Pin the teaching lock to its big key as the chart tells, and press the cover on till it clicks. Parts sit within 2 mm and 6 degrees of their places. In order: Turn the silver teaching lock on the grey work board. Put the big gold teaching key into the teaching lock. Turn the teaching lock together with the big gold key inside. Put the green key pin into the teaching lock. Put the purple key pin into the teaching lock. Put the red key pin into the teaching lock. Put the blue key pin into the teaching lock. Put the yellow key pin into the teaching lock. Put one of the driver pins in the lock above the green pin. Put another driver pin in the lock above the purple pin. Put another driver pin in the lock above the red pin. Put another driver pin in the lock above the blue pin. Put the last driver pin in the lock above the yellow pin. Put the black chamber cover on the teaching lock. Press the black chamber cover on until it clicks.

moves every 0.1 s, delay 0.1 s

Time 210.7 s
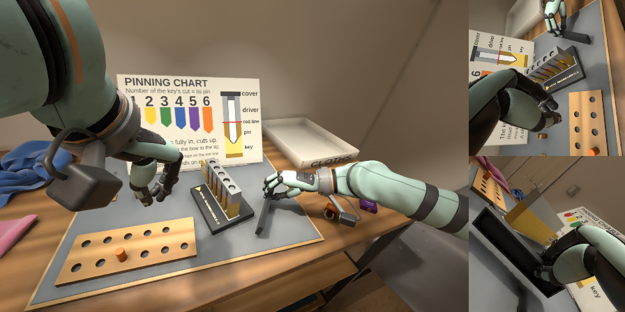C534 R529582330452586517417449523000t513534604i517547605m503546605e625554271 L476549295479598496447485417003t513469605i518453605m504453605e403515256 E484517

R499505498
R499503499
hold
hold
hold
hold
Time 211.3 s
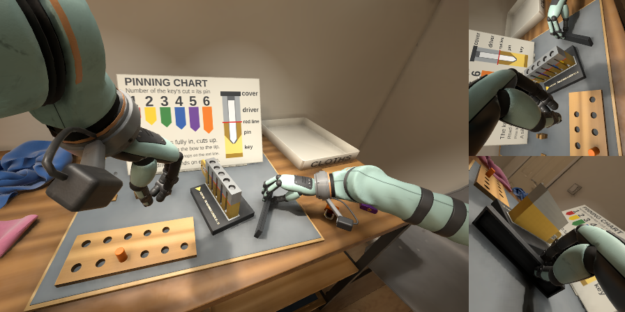C534 R529585330452586517417449523000t513534604i517547605m503546605e625555271 L476549295479598496447485417003t513469605i518453605m504453605e403515256 E484517

hold
hold
R499498498
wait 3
Rt501507498i500495498m500497499
Rt499500500i500499500m500499500
Rt500499500i500501500m500501500
Rt500499500i500502500m500502500
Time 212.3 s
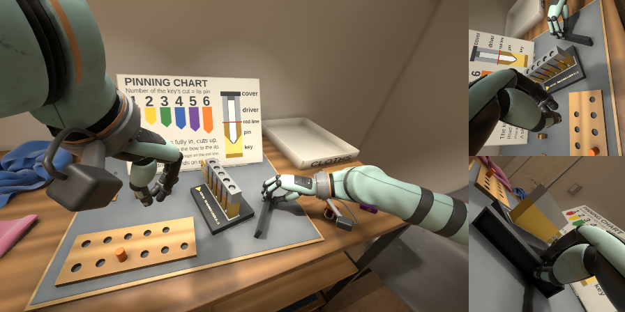C534 R529585330452586517417449523003t512532605i518548606m503547606e625555271 L476549295479598496447485417003t513469605i518453605m504453605e403515256 E484517

Rt500499500i500502500m500503500
Rt500498500i500503500m500503500
Rt500491500i500508500m500508500
Rt500487500i500511500m500511500
hold
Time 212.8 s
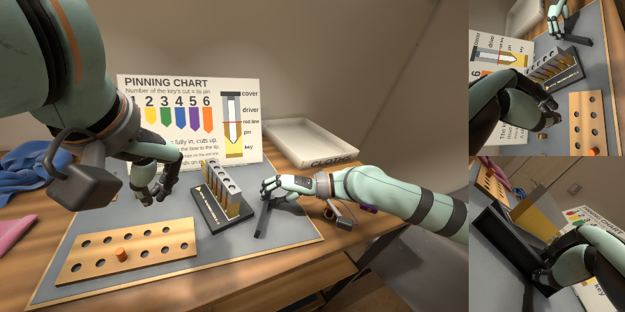C534 R529585330452586517417449523019t512525605i518556606m503556605e625555271 L476549295479598496447485417003t513469605i518453605m504453605e403515256 E484517

hold
hold
hold
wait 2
R501498498
R501499498
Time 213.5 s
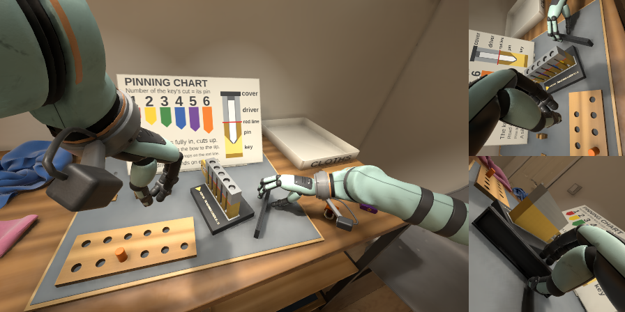C534 R529584330452586517417449524030t512518605i518561606m503560606e625555271 L476549295479598496447485417003t513469605i518453605m504453605e403515256 E484517

R502499498
R503498498
R504498497
R505499496
R505499496
